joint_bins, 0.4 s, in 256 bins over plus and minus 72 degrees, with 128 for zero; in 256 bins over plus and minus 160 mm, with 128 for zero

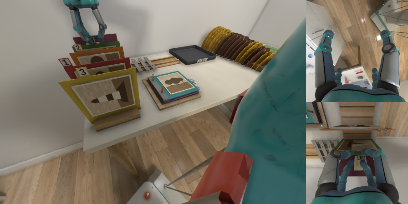R joints 72 40 -57 79 77 -97 28, 539 -196 150, 2 -1 -100, 92 38 1, 27, tips 0 -20 123, 22 0 123, 0 20 123, -20 0 123. L joints 81 105 -58 110 -67 103 -62, 344 467 347, 0 1 -100, 0 -100 -1, 126, tips 0 73 123, 73 0 123, 0 -73 123, -73 0 123. Torso joints 475. Base. Head -45 46. Camera 133 -57 247, 49 -49 -72, -71 -71 0

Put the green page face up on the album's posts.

126 127 127 127 126 130 127 26 128 132 128 125 128 128 128 123 128 132 128 128 128 128 128 128 128 128 128 255 128 128 128 128 128 128 128 128 128 128 128 128 128 128 128 128 128 128
